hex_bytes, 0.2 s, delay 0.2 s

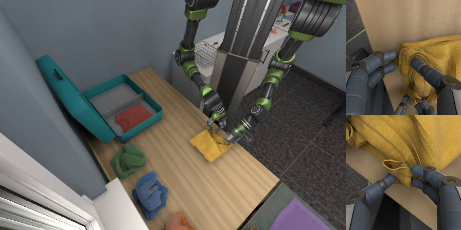R 291 904 646, -6 99 -15, -100 -5 4, 24, tips 0 -21 145, 12 20 146, -12 20 147. L 374 903 560, -15 99 -3, -89 -15 -44, 24, tips 0 21 145, 12 -20 147, -12 -20 147. Base. Camera 942, 3 77 64, 100 -3 0

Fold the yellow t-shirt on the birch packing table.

7AD7A77EA800800800CF18008008008008008008008008007ED7A57E7800800800CED800800800800800800800800800800800800
